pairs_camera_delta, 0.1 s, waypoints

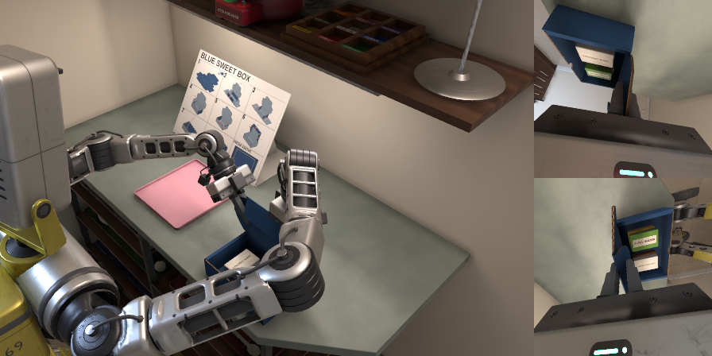R 51 125 1125, -8 72 69, -72 44 -54, 14. L -45 98 1241, 46 88 10, 72 -44 54, 3. Base. Camera 983, 0 -78 -63

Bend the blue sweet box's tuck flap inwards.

R: position x=+9 y=+11 z=+1 rotation rx=+1.9 ry=+0.4 rz=+2.2 grip=+19 | L: position x=+0 y=-1 z=+0 rotation rx=-0.1 ry=-0.1 rz=+0.1 grip=-3
